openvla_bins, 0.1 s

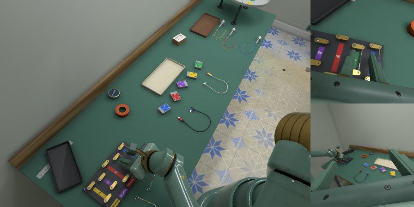R 542 -213 719, -100 4 -6, -6 -83 55, 110. L -103 188 767, -68 7 73, 53 -64 56, 28. Camera 778, 9 -60 -80

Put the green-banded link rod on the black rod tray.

128 128 128 128 128 128 255 127 129 130 128 128 128 64
